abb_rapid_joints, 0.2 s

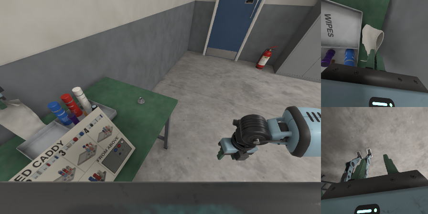R joints 104 63 -124 131 -108 67 70, 304 -283 123, 1 0 -100, 1 -100 0, 50. L joints 77 64 -53 52 56 -86 -42, 478 721 255, 13 32 -94, 40 85 34, 3. Torso joints 515. Base. Head 0 46. Camera 95 0 642, 70 0 -72, 0 -100 0
T_ROB_R: MoveAbsJ [104.2,62.8,-123.8,130.6,-107.7,66.7,70.0], vmax, fine, tool0;
T_ROB_R: g_MoveTo 50.4;
T_ROB_L: MoveAbsJ [76.6,64.5,-52.5,52.4,56.2,-85.7,-41.8], vmax, fine, tool0;
T_ROB_L: g_MoveTo 2.8;
Set_torso [515.4];
Set_base [0.0,0.0,0.0];
Set_head [0.1,45.8];

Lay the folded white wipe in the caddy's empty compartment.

T_ROB_L: MoveAbsJ [74.1,67.5,-55.0,59.0,59.8,-84.9,-37.0], vmax, fine, tool0;
T_ROB_L: g_MoveTo 0.0;
Set_base [-0.2,0.0,0.0];
Set_head [0.0,45.8];
